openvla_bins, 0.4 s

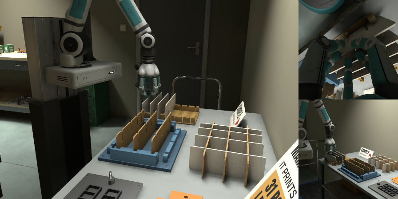R -4 -29 1228, 0 96 28, 96 8 -28, 30, tips 0 -23 146, 22 -7 147, 14 19 147, -13 19 147, -23 -7 147. Base. Camera 416, 0 -96 -28

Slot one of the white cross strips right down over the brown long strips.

128 140 131 128 128 128 49 128 128 128 128 128 128 128 128 128 128 128 128 128 128 128 128 128 128
